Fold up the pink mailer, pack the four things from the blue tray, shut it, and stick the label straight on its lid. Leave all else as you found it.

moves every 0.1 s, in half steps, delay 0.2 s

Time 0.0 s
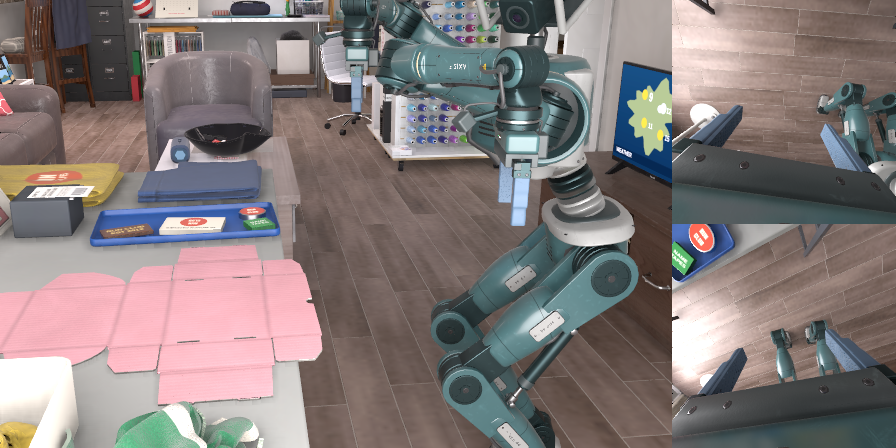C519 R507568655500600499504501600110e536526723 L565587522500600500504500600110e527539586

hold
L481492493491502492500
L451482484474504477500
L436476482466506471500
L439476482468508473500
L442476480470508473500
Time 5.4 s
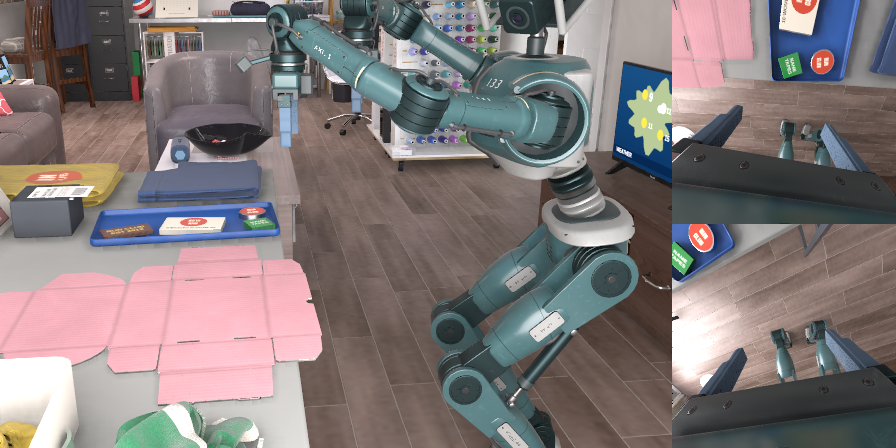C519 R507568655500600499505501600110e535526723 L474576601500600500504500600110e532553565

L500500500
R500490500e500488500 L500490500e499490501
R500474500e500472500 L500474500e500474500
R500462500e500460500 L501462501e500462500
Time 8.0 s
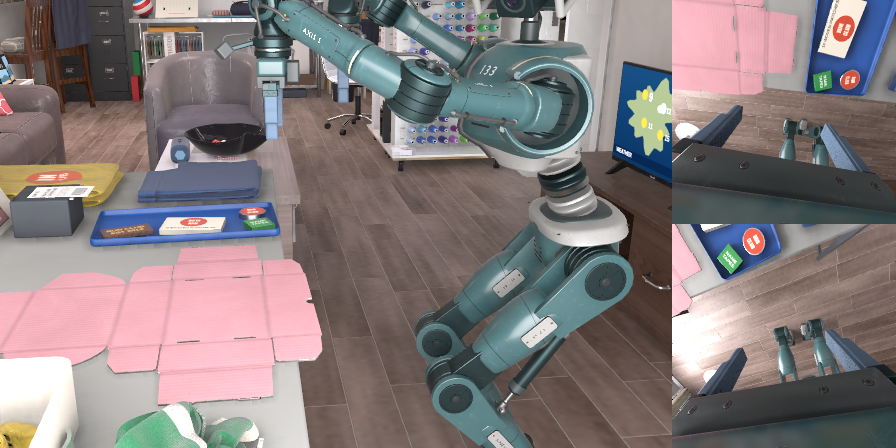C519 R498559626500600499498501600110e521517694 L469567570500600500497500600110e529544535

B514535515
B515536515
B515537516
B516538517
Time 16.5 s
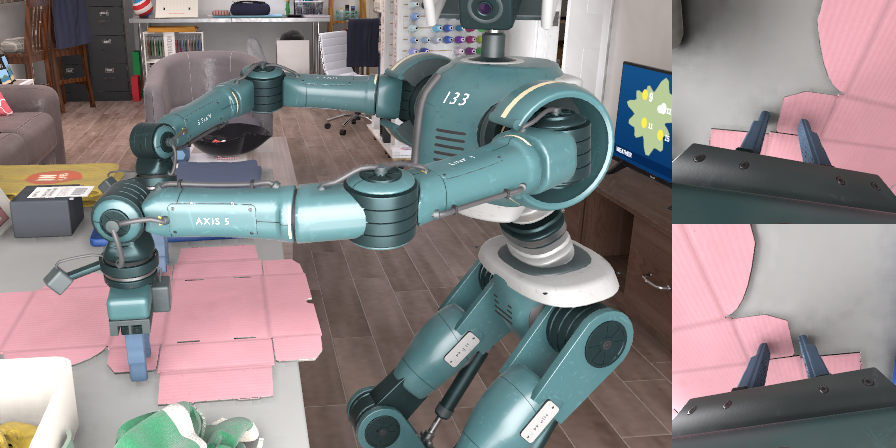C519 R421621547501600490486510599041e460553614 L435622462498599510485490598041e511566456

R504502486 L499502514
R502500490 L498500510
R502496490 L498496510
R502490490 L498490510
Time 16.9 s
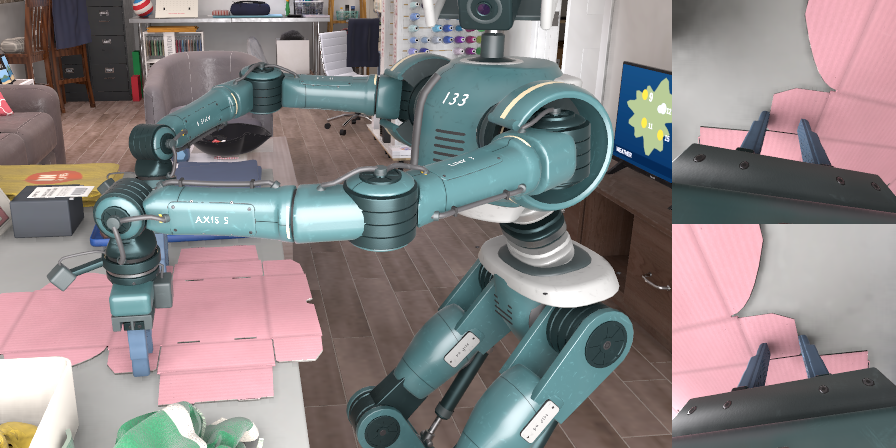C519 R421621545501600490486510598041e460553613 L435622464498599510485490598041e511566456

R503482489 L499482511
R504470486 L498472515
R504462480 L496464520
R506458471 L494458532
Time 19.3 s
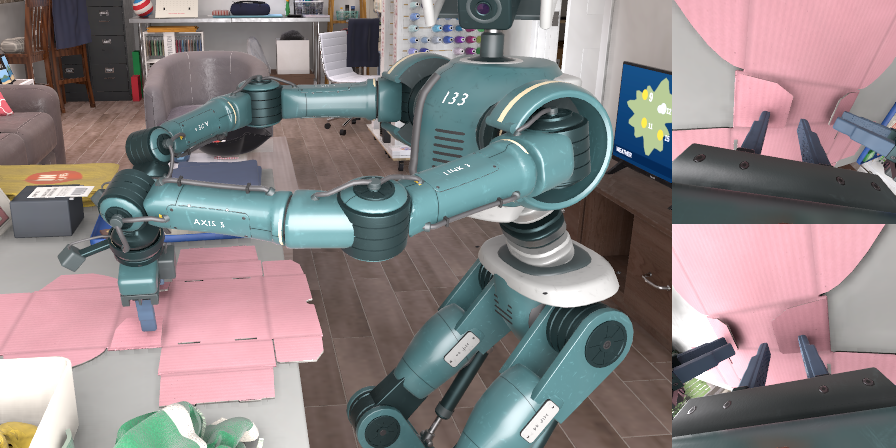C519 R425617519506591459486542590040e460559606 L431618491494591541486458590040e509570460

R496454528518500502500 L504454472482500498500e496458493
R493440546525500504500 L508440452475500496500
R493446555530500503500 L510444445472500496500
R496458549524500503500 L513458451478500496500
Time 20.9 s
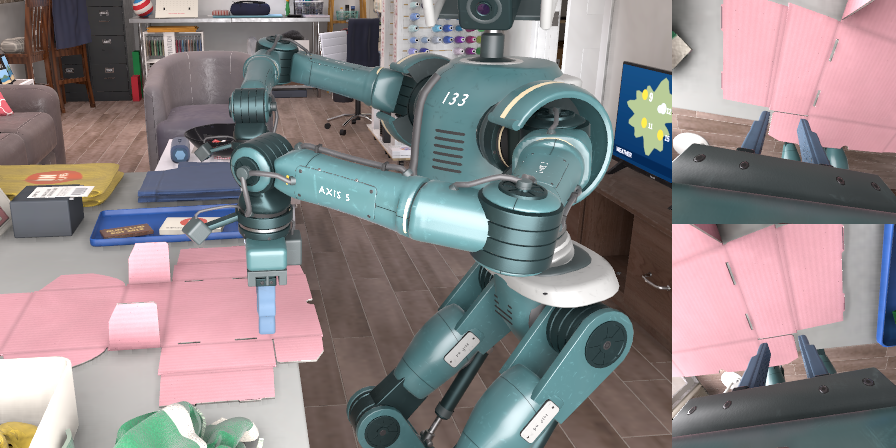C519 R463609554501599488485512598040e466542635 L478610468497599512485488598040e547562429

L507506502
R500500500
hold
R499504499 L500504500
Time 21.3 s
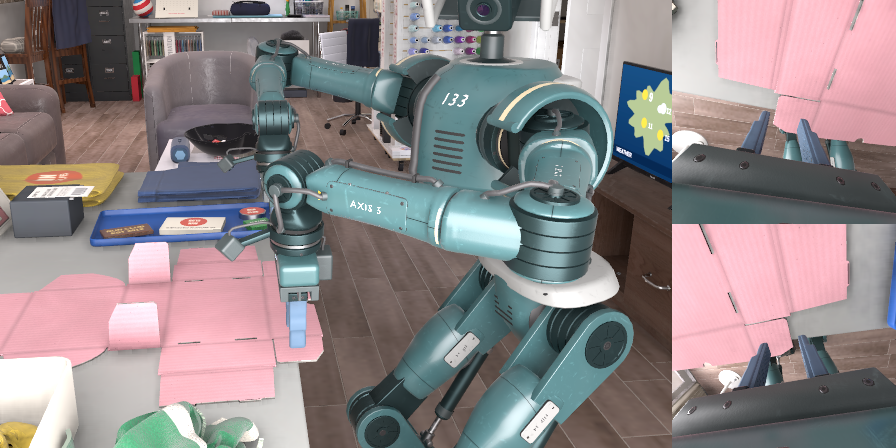C519 R470613556501599488485512598040e466544636 L485614469498599512485488598040e553563427

R496524496e496502493 L500524500
R493544493501498499500 L503544500499498499500
R496544493 L501546501
R500534494 L500534503
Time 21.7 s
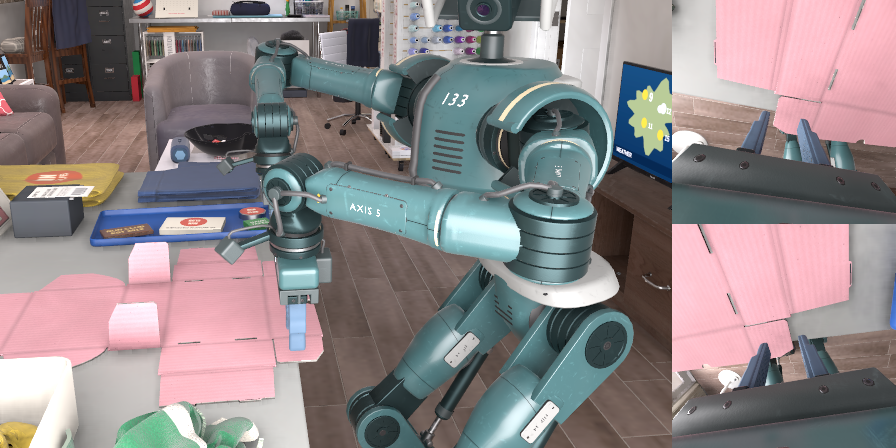C519 R470616555502599488485512598040e465545634 L485617469498599512485488598040e553565427

R502516490 L498516510
R501512483 L498512518
R503510479 L497510524
R504508475 L497508524
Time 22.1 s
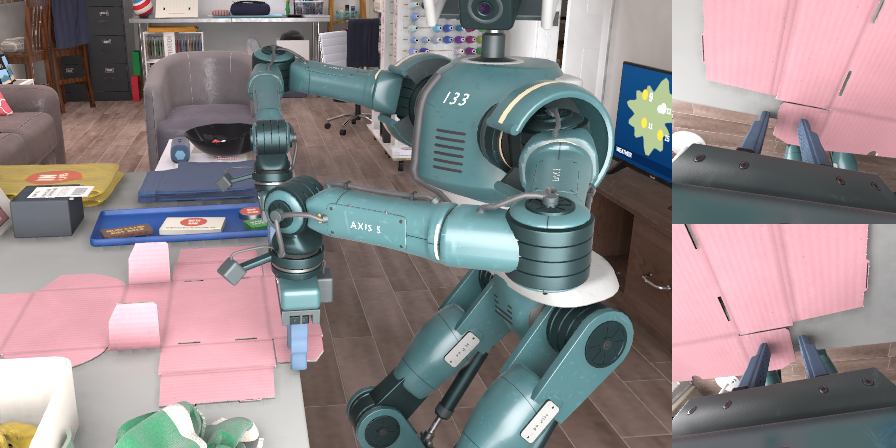C519 R469621554501600490485510598041e464546631 L485622469498599510484490598041e552566428

R503504479493498498500 L498504518
R502502485 L498502513
R501500489 L498500510
R501496489 L500496508
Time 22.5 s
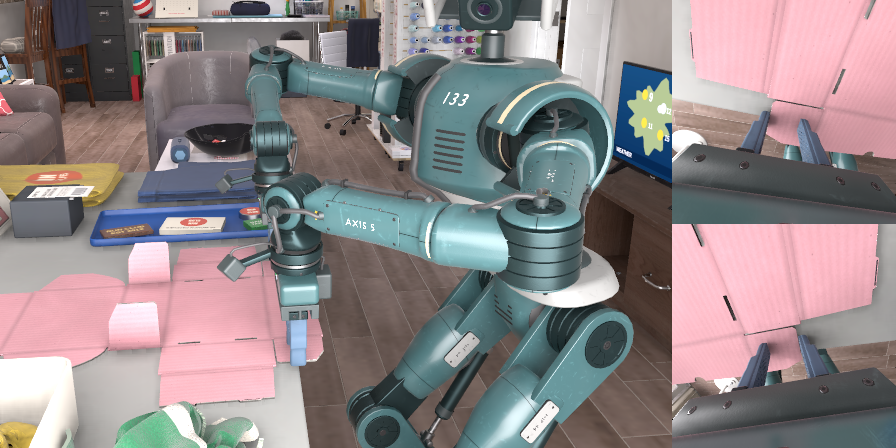C519 R470621552502600491485509598041e463547629 L485622472499600510484490598041e551566428

R501490489 L500490508
R502482487 L498482510
R504470486 L498472515
R502462482 L497464521
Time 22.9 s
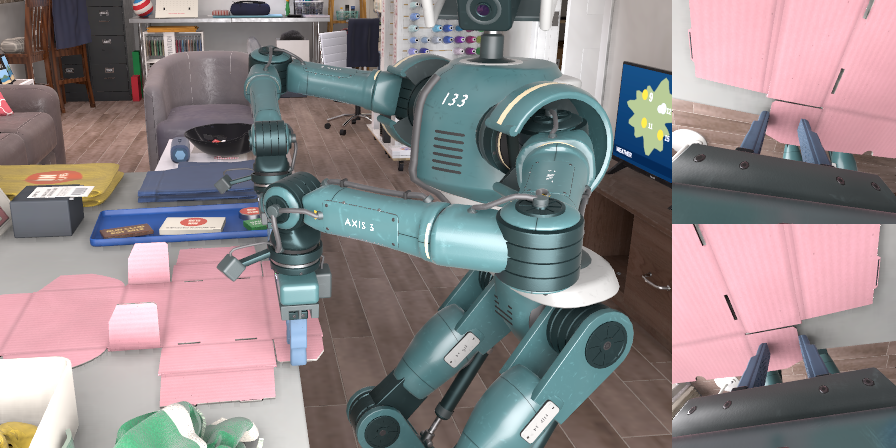C519 R470620552502600490484510598041e463546629 L485621471499599510484490598041e551566428

R504456472 L497458532
R505460466494500500500 L495460534507502502500
R500488497485500498500 L500490503515502502500
R494522532478500496500 L506526468522502504500
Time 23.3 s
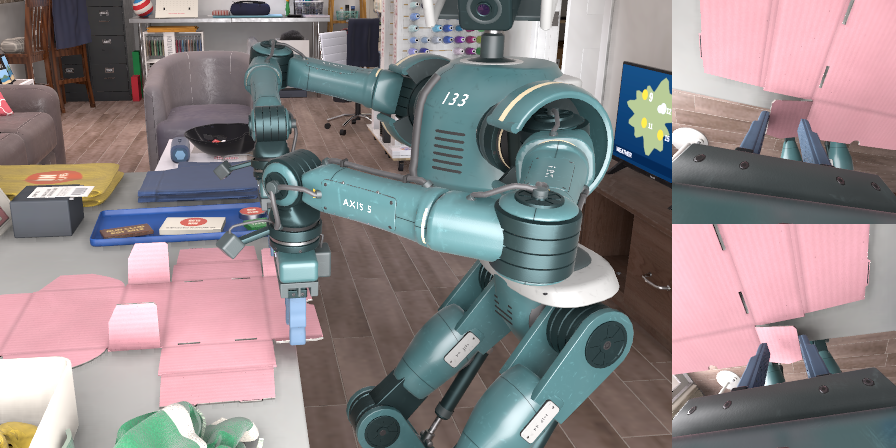C519 R470611549502599490484510598041e463542627 L484612474498600510484490598041e548563429

R495542534479500497500e517534570 L506542468521500503500
R501542510483500499500e509526535 L502542490515500502500
R502522485490500498500 L496522514508500503500
R505494469 L494494532
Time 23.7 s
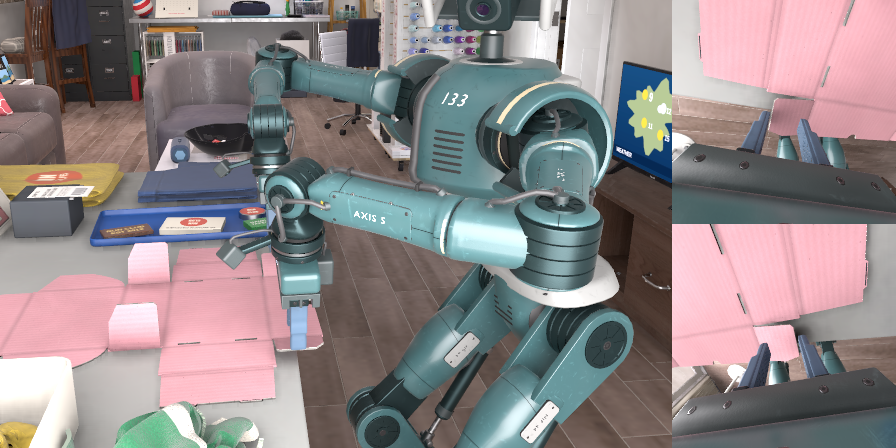C519 R470616553503597477485523596040e466548639 L485617470497597523485477596040e556566427

R507466459 L493466541500500500500
R509450447 L493452555
R511460440 L489460560
R511472437 L489472563503500500500e458486513
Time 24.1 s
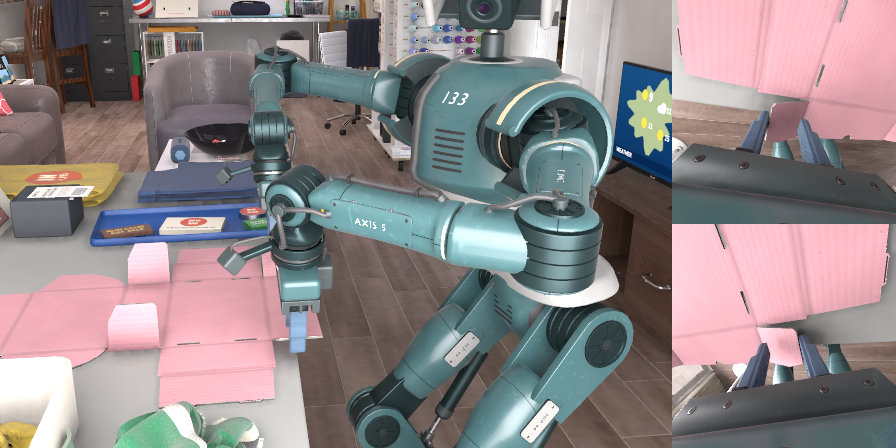C519 R471613547504597475485526595040e464546633 L484614477496597525485475596040e551566428

R509492435494500500500 L489492563507500502500e464494513
R509510438487500498500 L489510560513500502500e477514510
R509526450478500496500 L491526550521500503500e494528505
R506534462472500496500 L494536538525500504500e508530500
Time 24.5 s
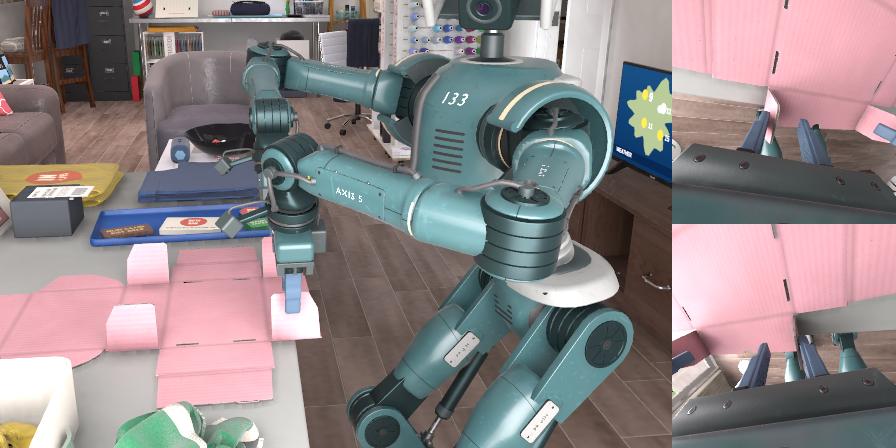C519 R473609533505596472485528595040e462545621 L482610491495596528485471595040e544565431

R506536476482500498500 L497538524518500502500
R504532486 L499534514
R502520493 L498520507
R500504500 L499506501
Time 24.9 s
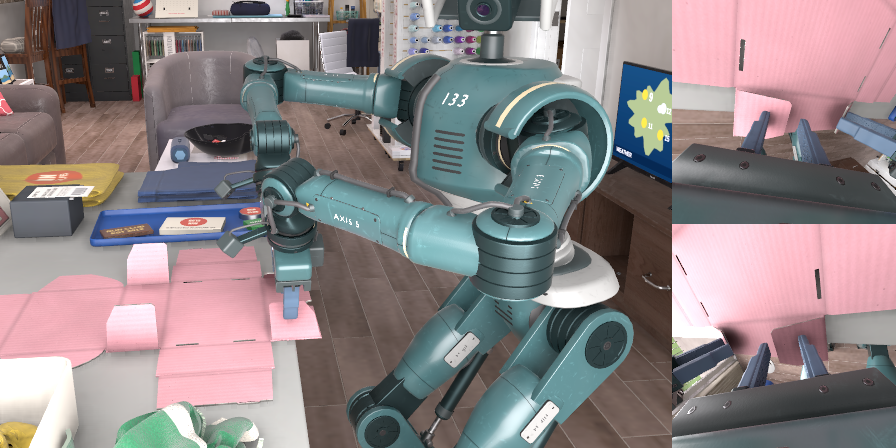C519 R474616525507591459486542590040e461553621 L481617498494591541486458590040e545571431

R498480513508500500500e501476499 L501482489492500500500
R494454529518500502500e506450498 L504454472482500498500
R492442545525500504500e508446503 L508440455475500496500
R490446555528500504500 L510444445472500496500
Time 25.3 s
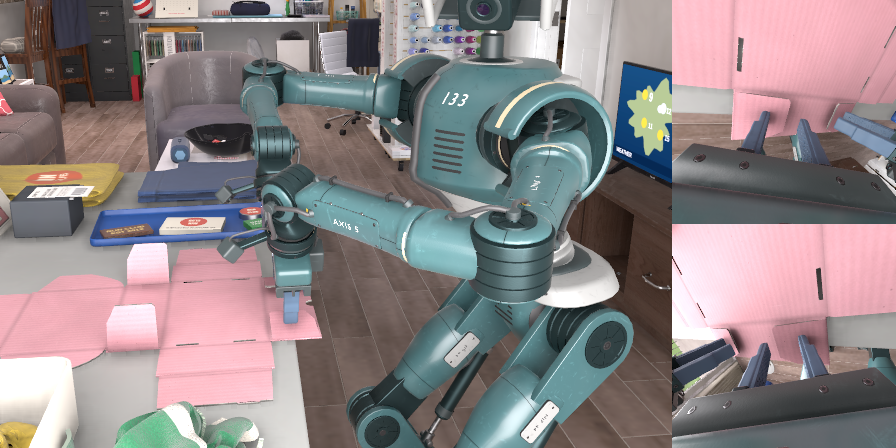C519 R474614527506593463485538592040e461547621 L481615496494593537486463592040e544567431

R487456552524500503500 L504456448478500496500
R482466549518500502500 L499466448485500498500
R461476561513498502500 L484476428487500498500
R439484581510500502500 L470484403489500497500
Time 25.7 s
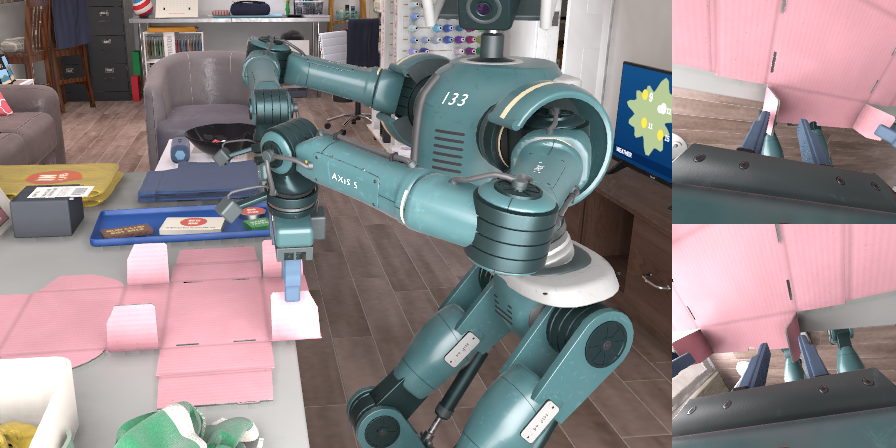C519 R471603538503598480485520597040e463539624 L482604485497598520485480597040e544561430

R421500592508500500500e520504573 L455500390493500498500
R415518589 L448518388
R419538580 L448540394497500500500
R425554572501500501500 L451554409
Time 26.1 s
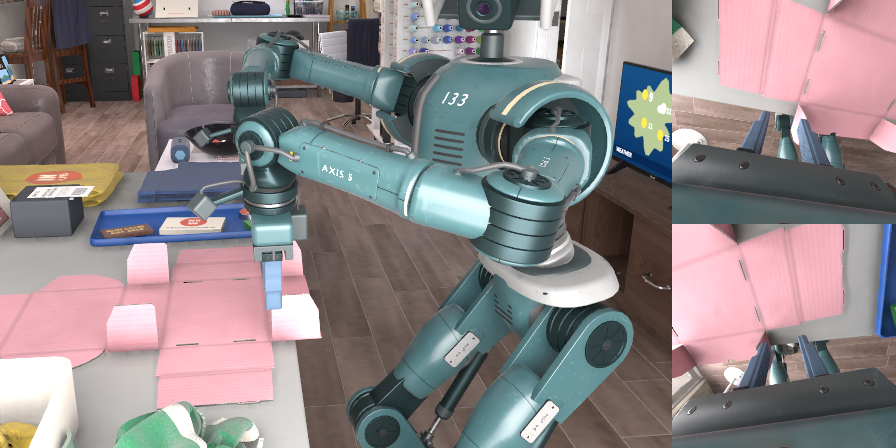C519 R457601556502599487484513598040e467541639 L474602464498599513484486598040e545560430

R443550553 L463552431
R463538533 L476542455
R482520513 L487524479
R496508504
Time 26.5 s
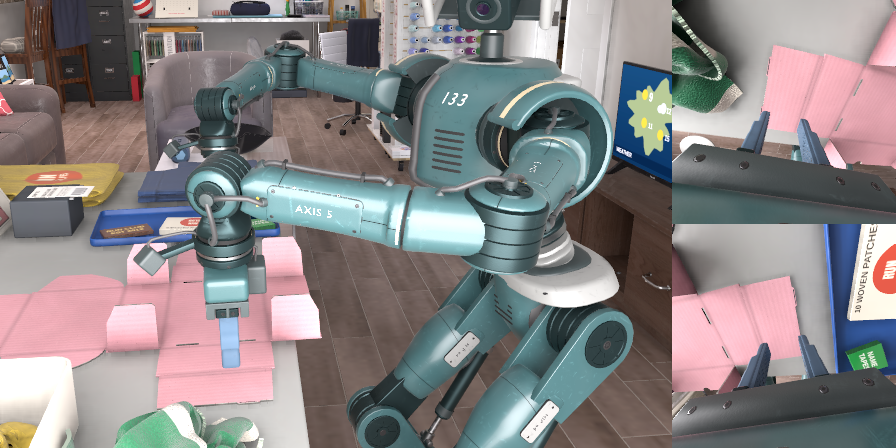C519 R443611570502599488484512598040e469548646 L465612446499599512484487598040e541563432

hold
hold
R497522497 L492524491e494498502
R496544496 L488546484e491508505
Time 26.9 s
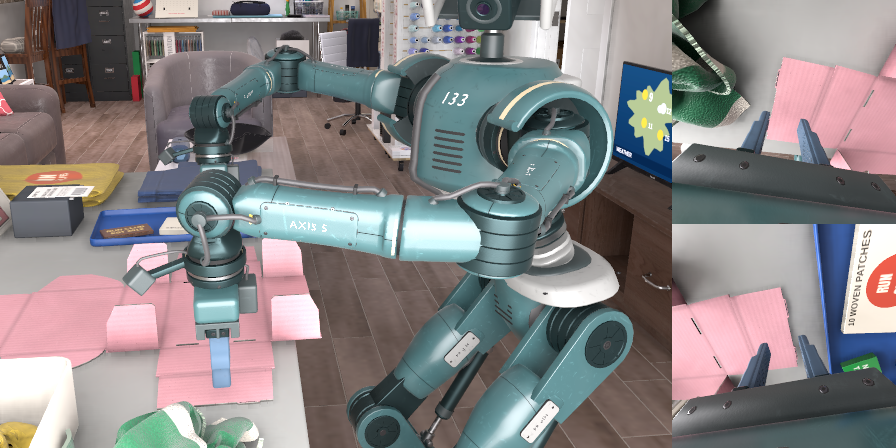C519 R442613572502599488484512598040e469548647 L464614444498599512485488598040e540564432

R498548494 L491546490
R499534496 L497534500
R502516490 L500516508
R504512483 L498510515
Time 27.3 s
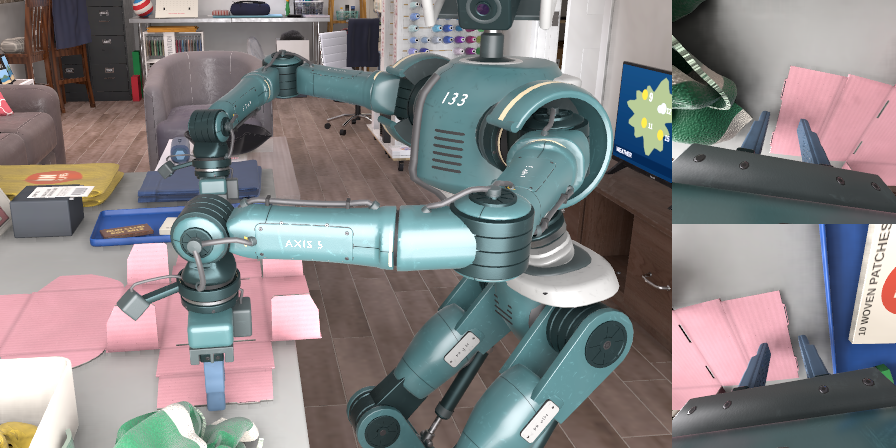C519 R441621571502599488484512598040e468551645 L463622442498599512485488598040e539566433

R504510478 L496508522
R506508473 L496506525
R505506479 L496504517
R504502486 L498502510
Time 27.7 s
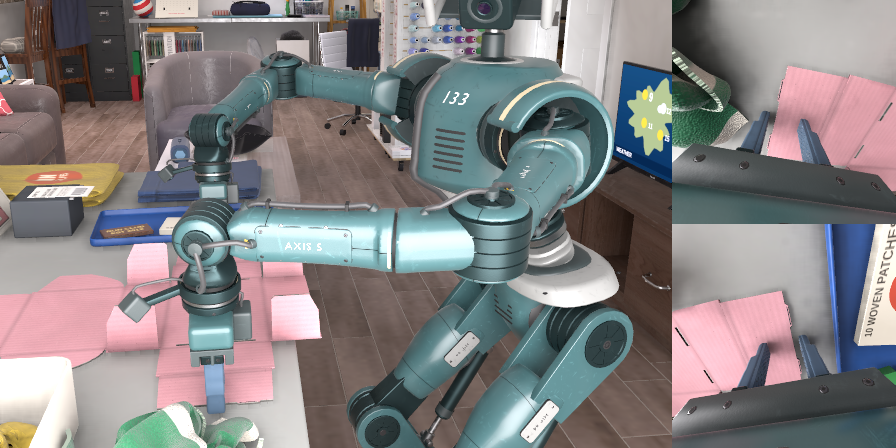C519 R441621569501600490485510598041e467551642 L462622444498599510485490598040e538566433

R502500490 L498500507
R503496492 L498496507
R503490492 L498490507
R502482490 L500480508
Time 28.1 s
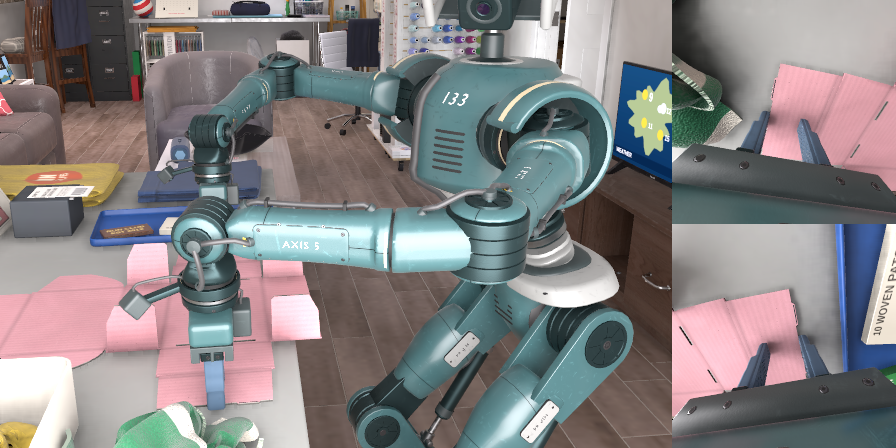C519 R441621568501599490484510598041e467551642 L462622445498599511484489598041e538566433

R502472487e501480499 L499472514
R504462483e500476494 L498464518
R506456473 L496458528
R506454465 L494456538
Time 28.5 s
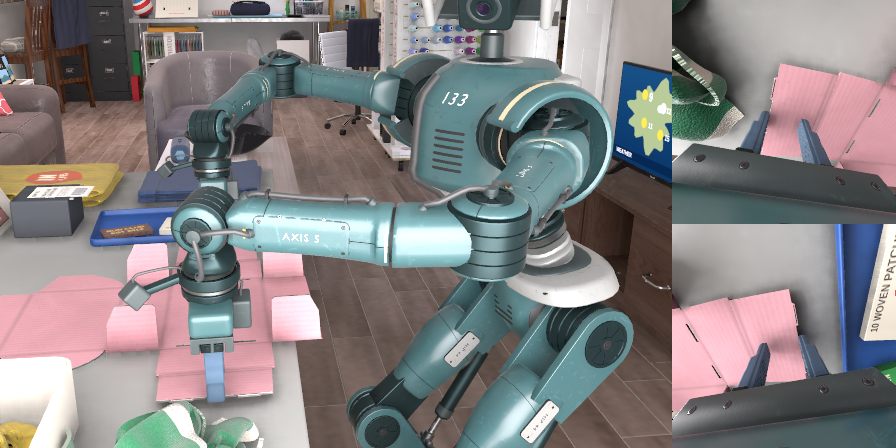C519 R441617567502599489484511598041e467549642 L462618445498599510484489598041e538565433

R507462456 L492464548
R507474451 L491474550
R509488447 L491490553
R507502451 L492504548
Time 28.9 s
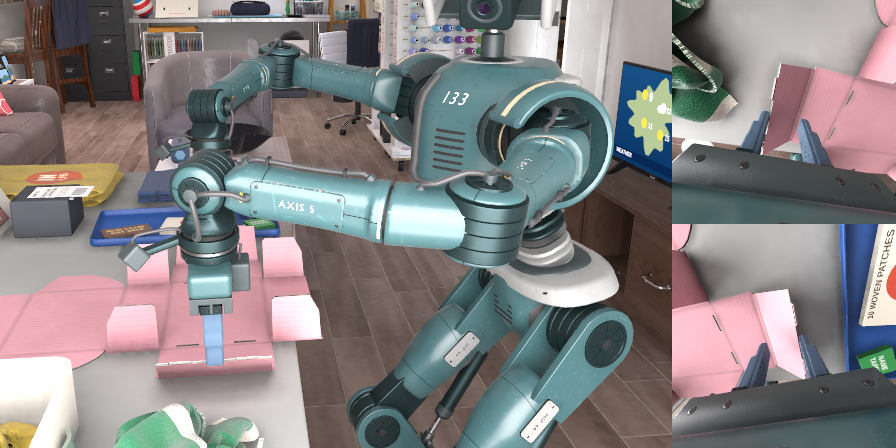C519 R442607561502599490485510598041e466544636 L461607452498599510484490598041e536561434

R505510466 L494512532
R502516487 L498516513
R496514517 L501514483
R493506541 L507504459
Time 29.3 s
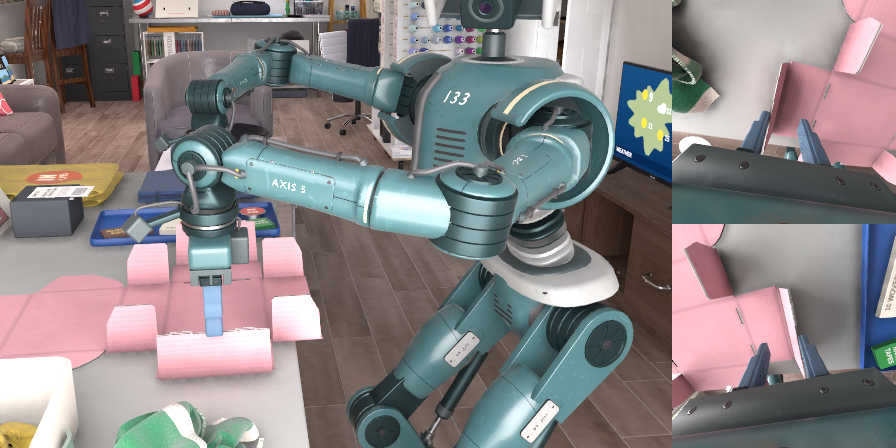C519 R444603554501599489485511598040e464543631 L460605458497599510484490598040e534560435

R492482545 L507482456
R497456535 L506458465e510476494
R506456513503504500500 L503456489499500501500
R519470491506510500460 L499470514496500501530
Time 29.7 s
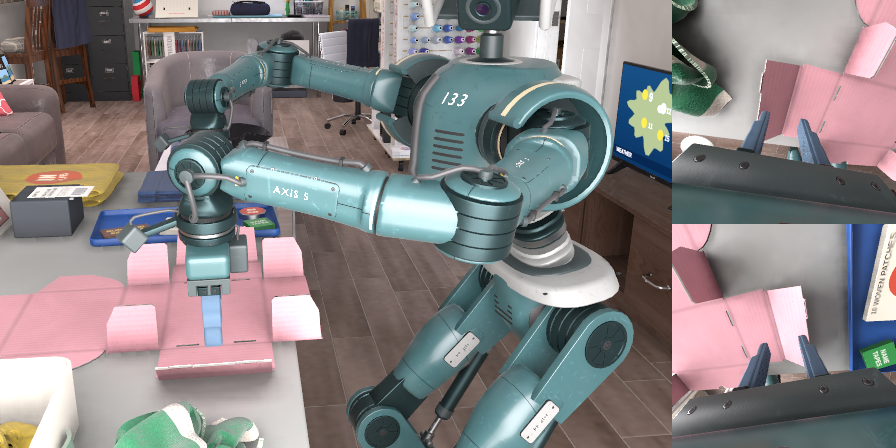C519 R442601562502599488484512598040e467542640 L461602451498599512485488598040e536558434

R535478477504528499500 L496480544494500500500
R551482470503550497500 L495482566493500501500
R560492471500566497500e502474482 L492490582493500504500
R563502471500574497500e504472483 L492502587494500505500e476496516
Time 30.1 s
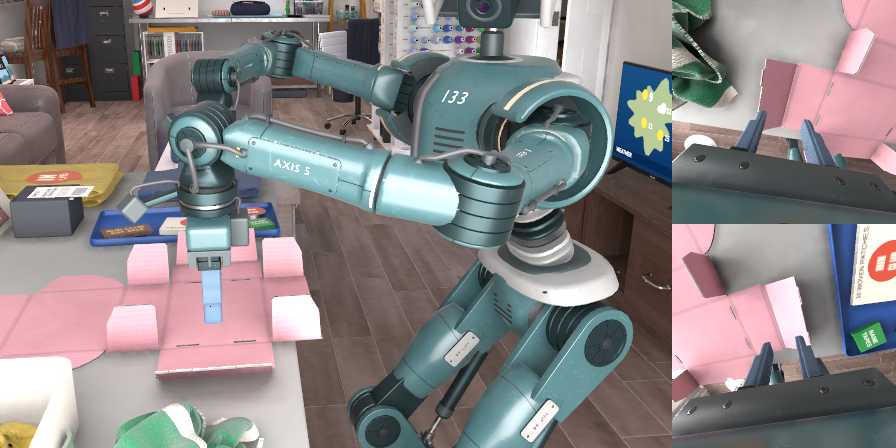C519 R447595560501600490495510599027e467539638 L461596454498600509484490598053e535556435

R561506472499578496500e503474479 L492510587494500505500
R563506471497580497500e500478476 L494512586494498505500
R570512470497580497500e499478469 L492526582494498505500
R574516469496578496500e498478462 L490540573494500505500
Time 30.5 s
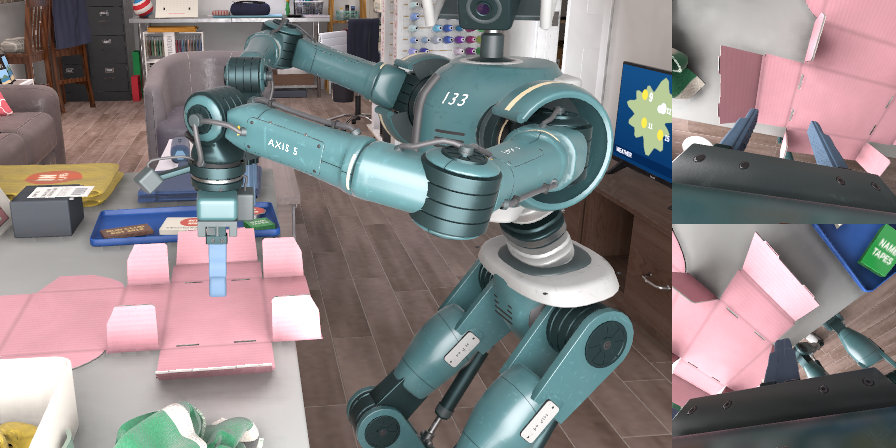C519 R462595553497599490554510584000e468532632 L459596475494600503485496599070e527555440

R578518468495578494500e500474455 L490556557496500504500
R577520469493574495500 L493564541497500503500
R562518477495560497500 L496556522
R541512485497540497500 L498542507
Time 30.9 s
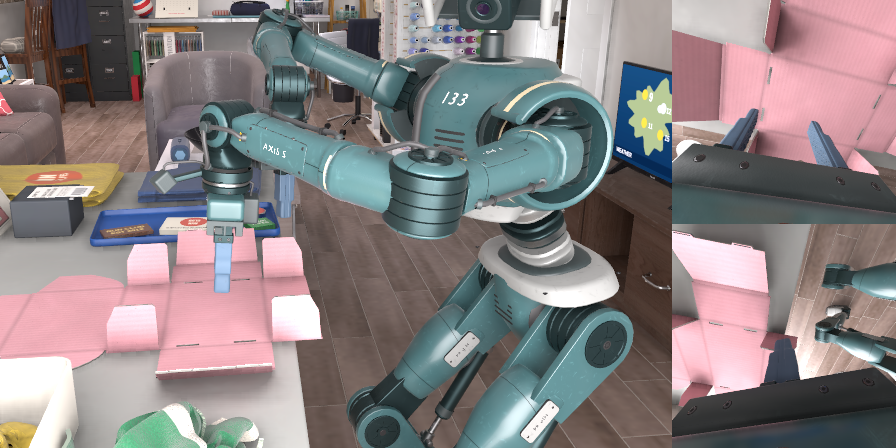C519 R479598546494599489591510539000e468526622 L458606490490600499484500599070e521560445

R520506493499520499500 L500522500
hold
L500500500
hold
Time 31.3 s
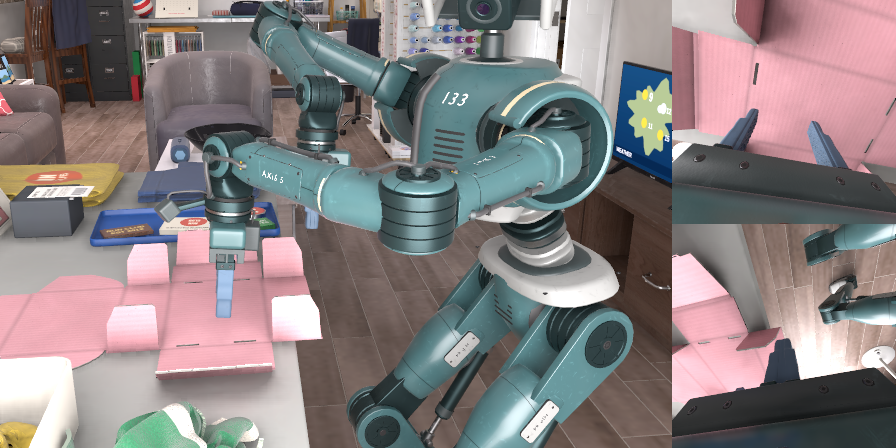C519 R486600542493599489598509515000e468524617 L457614492490599499484500599070e521563445

R499504499 L500504500
R500524494 L503522503
R502544490 L504542504
R499550493 L501552501
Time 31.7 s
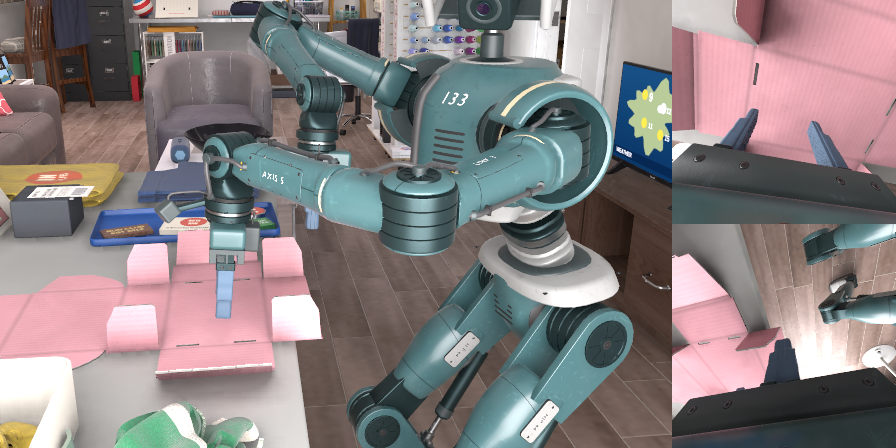C519 R486601542493599488598509515000e468525617 L457614492490599499484500599070e521563445

R495544497 L500548500499500501500
R490526498 L500530500
R486508496
R478488496
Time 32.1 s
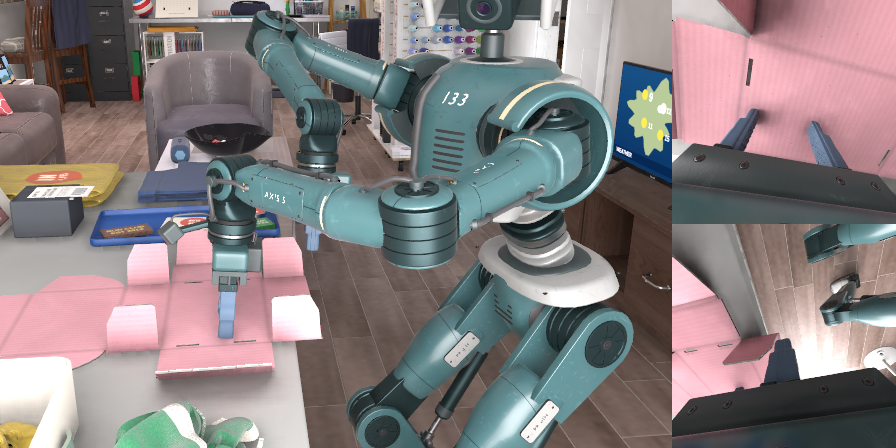C519 R486611541493599489598509515000e465530613 L458622492488599498484500599070e522567445

R471470494e506486516
R462464494e508484515
R454466490
R443470487
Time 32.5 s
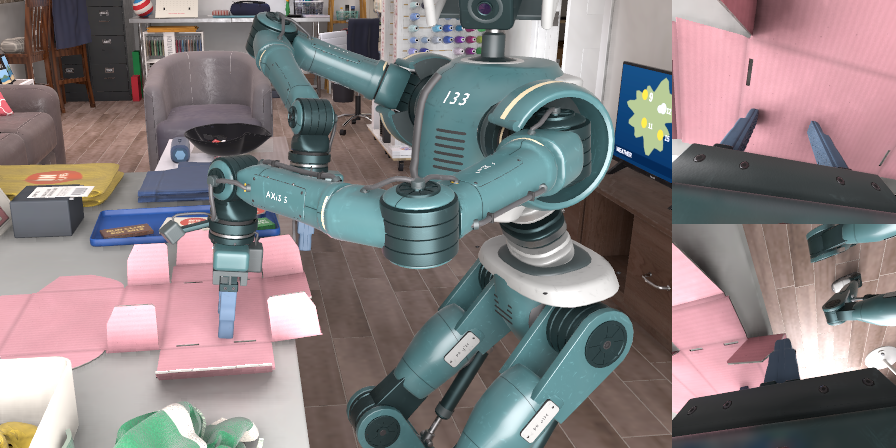C519 R481607540493599489598509515000e466528615 L458622492489599498484500599070e521567445

R436480488
R436494488
R437504489
R440516489
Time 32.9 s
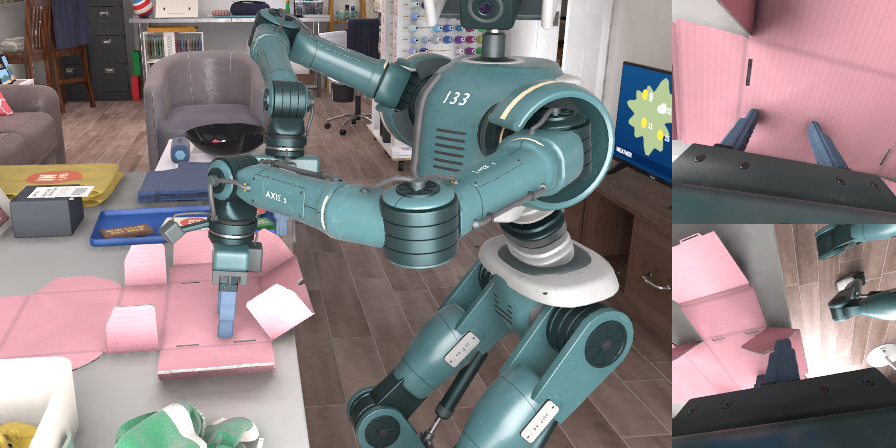C519 R470601538493599489598508515000e466529617 L458622493488599498484500599070e521567445

R447524491500500500500
R463528495
R479526497
R490506498
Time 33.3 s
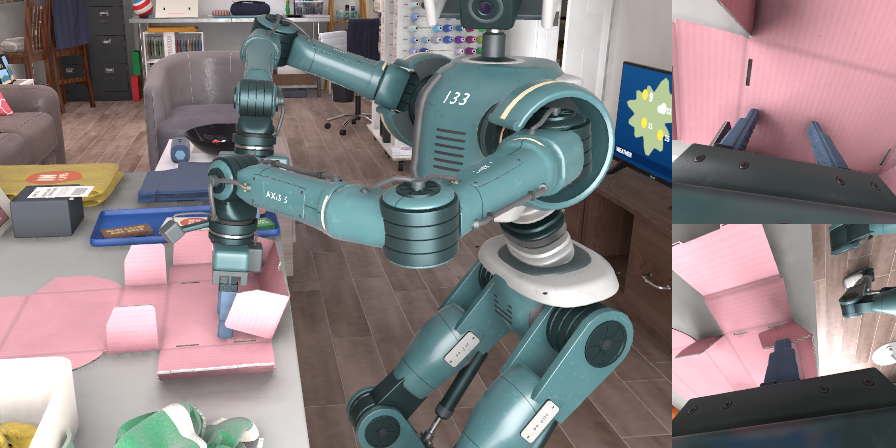C519 R459602536493599488598509515000e464532616 L458622493488599498484500599070e521567445

R489484499
R455468492e505488493
R419466484500500503500e501494483
R387480478498502513500e497504476
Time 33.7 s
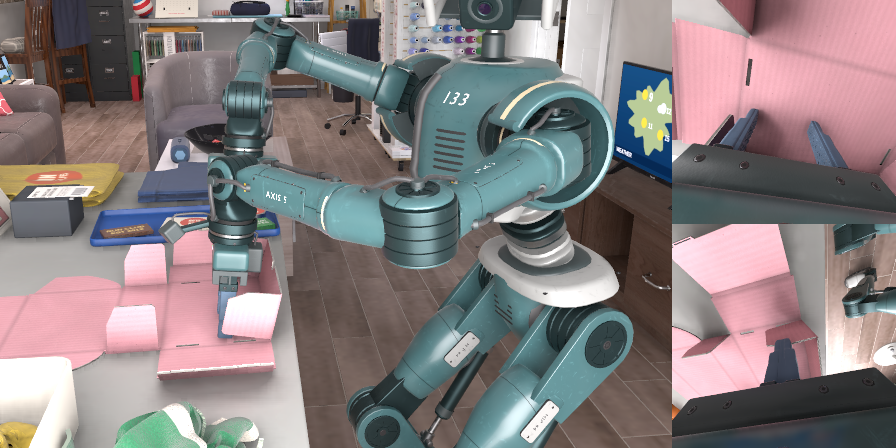C519 R455600536493599488598509515000e465531615 L458622493489599498484500599070e521567445

R368492475494502524500e495510467
R363498475494502529500e495514464
R364504476497502530500e495520459
R382518479497502524500e494526457
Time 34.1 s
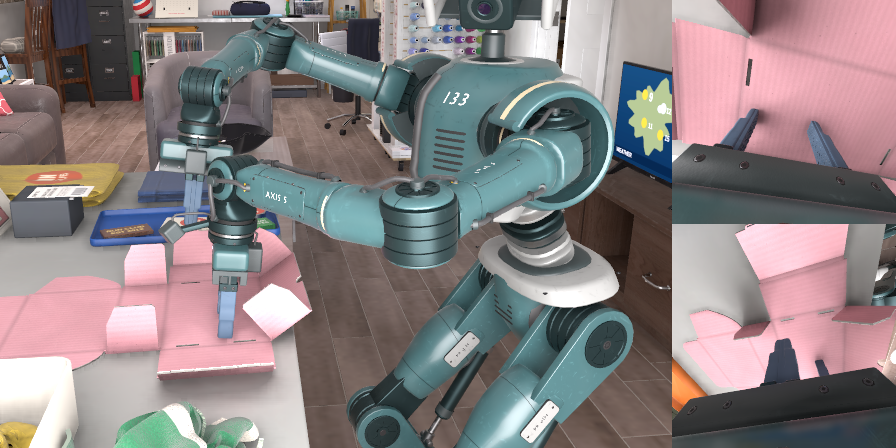C519 R434595532484598487597518514000e464532611 L458622493489599498484500599070e521567445

R412534482496502517500
R451544490
R483552496
R499552499
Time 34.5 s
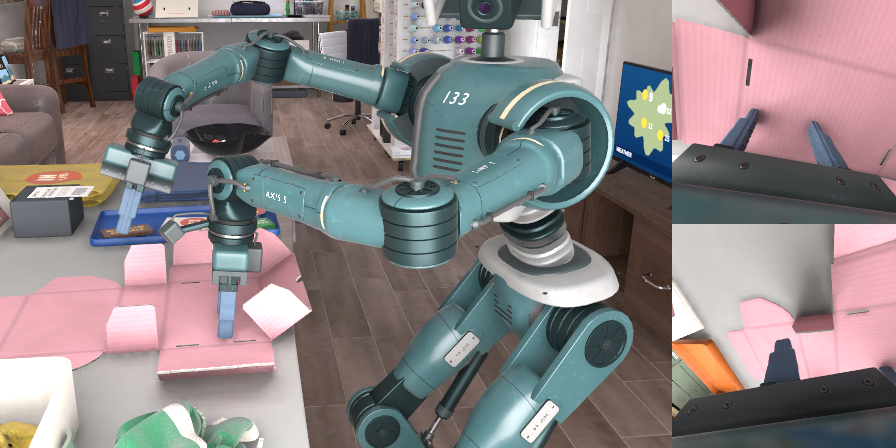C519 R409599529468593485593534511000e463538602 L458622493489599498484500599070e521567445

R504548499
R507530499
R511510501
R521490503
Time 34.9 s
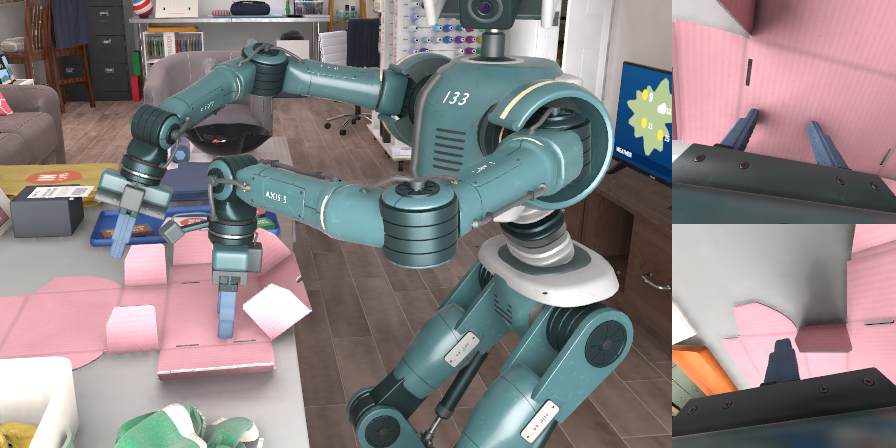C519 R408609528466593485593536511000e462543601 L458622493489599498484500599070e521567445

R528476504
R538470506
R546468507
R553474506
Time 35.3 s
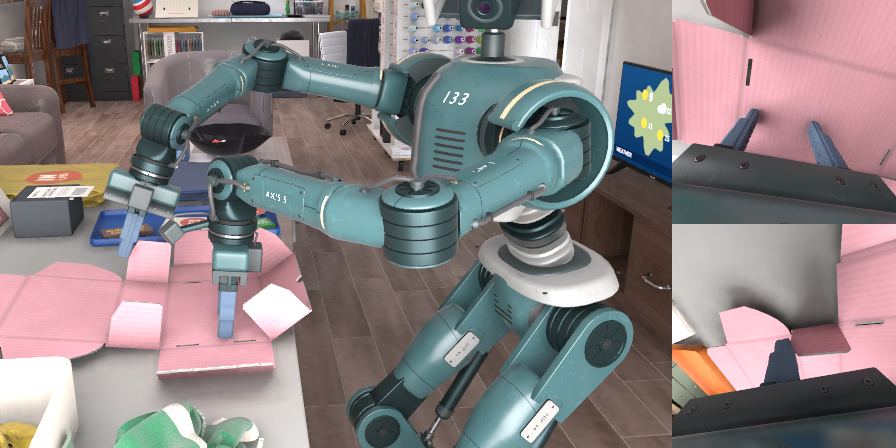C519 R412606529466593485593536511000e462539605 L458622493489599498484500599070e521567445

R558482508
R562492509
R560504511
R555514510e506484513
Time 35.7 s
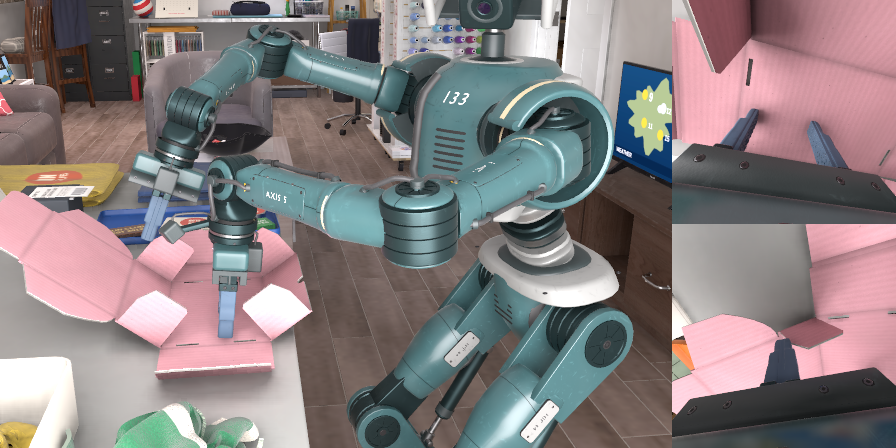C519 R423600531465592484592537511000e464533610 L458622493489599498485500599070e521567445

R548522508
R535526506
R522530504 L501524499
R508532503 L501504499
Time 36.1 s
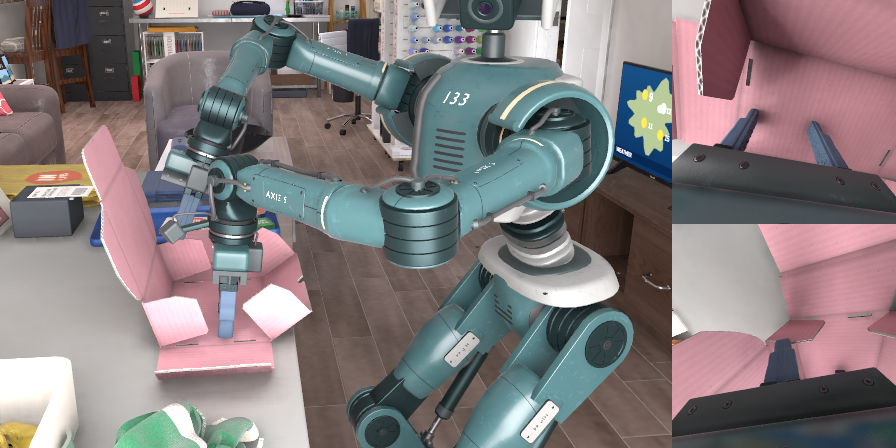C519 R435602533465592484592537511000e465531613 L458622493489599498485500599070e521567445

R500532503 L501478499500500497500
L507436499501512499500e503462492
R496526504e498506494 L514404498503528500500
Re496504493 L529406496503552500500
